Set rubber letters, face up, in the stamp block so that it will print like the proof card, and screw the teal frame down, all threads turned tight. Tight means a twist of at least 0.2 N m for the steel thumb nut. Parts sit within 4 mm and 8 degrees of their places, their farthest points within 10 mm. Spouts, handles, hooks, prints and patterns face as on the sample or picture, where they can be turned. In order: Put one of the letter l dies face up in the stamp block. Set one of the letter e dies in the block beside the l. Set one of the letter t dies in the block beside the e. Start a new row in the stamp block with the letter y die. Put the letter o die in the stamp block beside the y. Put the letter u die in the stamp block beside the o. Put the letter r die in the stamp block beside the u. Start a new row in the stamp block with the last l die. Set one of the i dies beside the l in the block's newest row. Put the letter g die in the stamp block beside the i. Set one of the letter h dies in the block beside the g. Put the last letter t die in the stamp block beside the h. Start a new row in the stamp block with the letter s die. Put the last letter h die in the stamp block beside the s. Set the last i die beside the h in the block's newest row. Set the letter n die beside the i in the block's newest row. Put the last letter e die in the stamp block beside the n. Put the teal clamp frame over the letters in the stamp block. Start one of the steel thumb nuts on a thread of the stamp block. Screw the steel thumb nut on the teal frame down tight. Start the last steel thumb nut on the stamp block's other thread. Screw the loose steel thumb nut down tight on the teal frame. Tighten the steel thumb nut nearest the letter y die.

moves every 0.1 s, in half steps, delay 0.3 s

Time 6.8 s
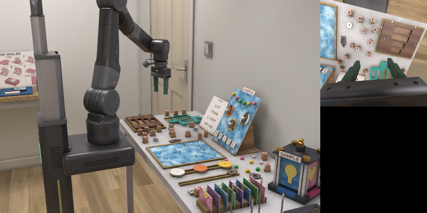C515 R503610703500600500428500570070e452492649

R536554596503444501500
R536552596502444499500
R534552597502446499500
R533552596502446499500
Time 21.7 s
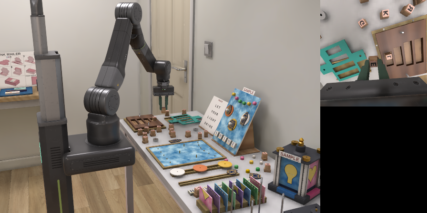C515 R496636723500600500403500475019e459506678

R491512500
hold
hold
hold
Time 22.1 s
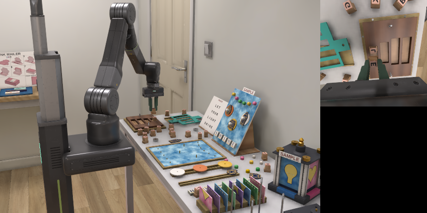C515 R489639726500600500406500466019e457507681

R499504498
R499510498
R499518498499500498500
R501526497
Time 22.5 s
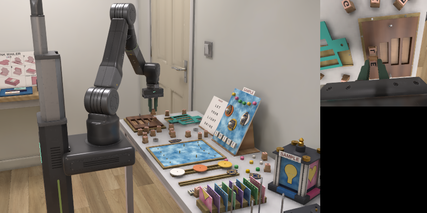C515 R489640725500600500406500466019e457507681

R499528498
R501526497
R501520497
R502514495
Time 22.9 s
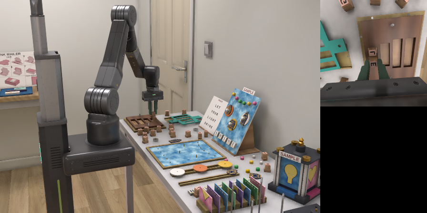C515 R489646725500600499406500466019e458510685

R502508495
R500506496
R500506496
hold
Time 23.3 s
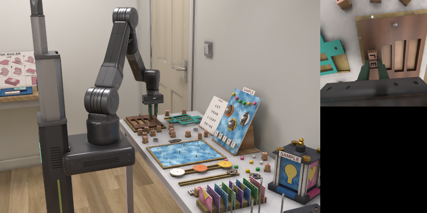C515 R490649725500600499406500466019e459512687

hold
R500504496500500500510
R500504496500500500505
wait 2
R499496498
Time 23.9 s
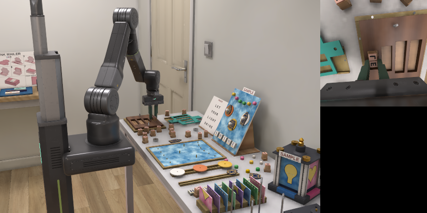C515 R490650725500600500406500466019e459512687

R499490498
R499482498
R499472498
R504464495500504500506
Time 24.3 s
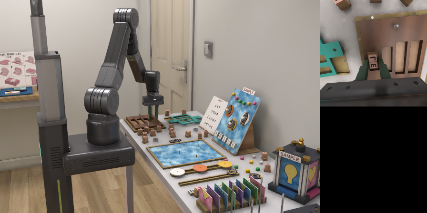C515 R490650724500600500406500466024e459512687

R513464486500512500500
R529470469500526500500
R548480445500544500500
R566490428500560500500
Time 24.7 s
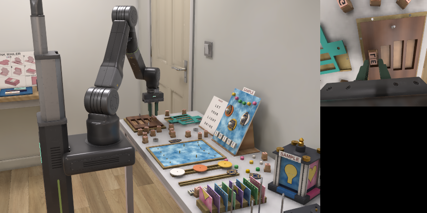C515 R490644724500600500405500468024e458508682

R578496417500570500500
R584498412500576500500
R584500407500578500500
R584500407499578498500
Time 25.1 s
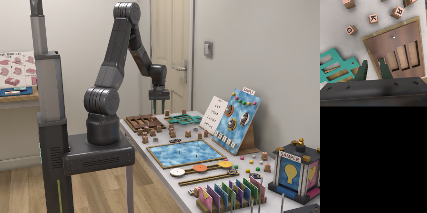C515 R505640709500600500401500512030e466505674

R585498409499576498500
R583498410499576498500
R583500410499576498500
R582502413499574498500
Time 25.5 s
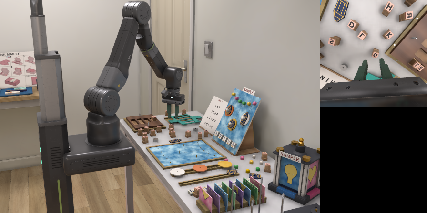C515 R521640692500600500420500560030e477505665

R578504417500570500500
R563510432500558500500
R542516452499540498500
R523520472497524499500
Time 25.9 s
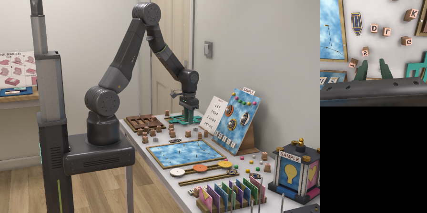C515 R540641673500600500465500594030e489507656

R508516489
R501510497
R498504501
hold
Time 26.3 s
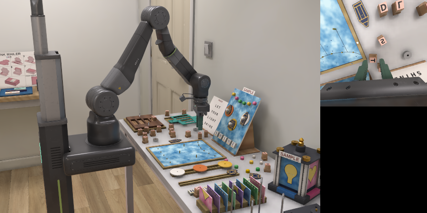C515 R548645663499600500492500600030e495511654

hold
hold
hold
hold
